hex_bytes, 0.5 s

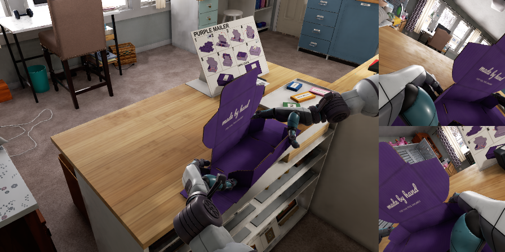R 273 605 821, -66 40 -63, -68 3 73, 119, tips 21 -38 135, 30 152 137, 6 155 137. L 84 615 640, 64 44 63, 71 -2 -70, 80, tips 21 -7 153, 29 -111 155, 6 -104 154. Base. Camera 652, 0 57 82, 100 0 0

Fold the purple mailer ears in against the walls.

8008008008008008000008008008008008008008008008008267FF8508008008006A37FE78B8008008518008008077FE800800800
